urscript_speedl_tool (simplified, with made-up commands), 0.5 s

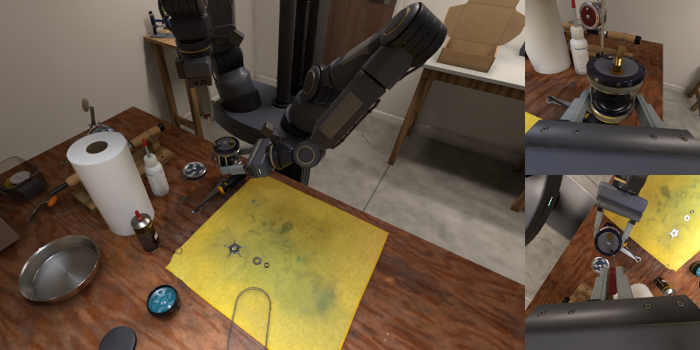R -128 348 598, 6 100 -2, 15 -3 -99, 11. L -89 521 606, -91 34 25, 27 0 96, 69. Base. Camera 594, 0 69 73, 100 0 0

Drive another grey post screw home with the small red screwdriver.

right: speedl(in_tool([-0.004, -0.008, 0.001, 0.00, -0.01, -2.25]), a=5)
right: rq_move(255)
left: speedl(in_tool([0.000, 0.000, 0.000, 0.00, 0.00, 0.00]), a=5)
left: rq_move(117)
set_base([0.000, 0.000, 0.000])
